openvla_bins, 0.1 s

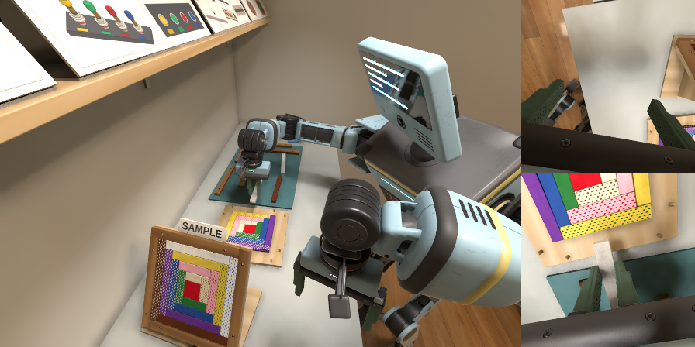R -21 67 951, 4 83 55, -98 -8 18, 19. L 124 225 453, 3 83 55, -86 -26 44, 110. Base. Camera 666, -3 -84 -55

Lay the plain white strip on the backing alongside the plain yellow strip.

115 137 115 128 127 128 30 128 128 128 128 128 128 255 128 128 128
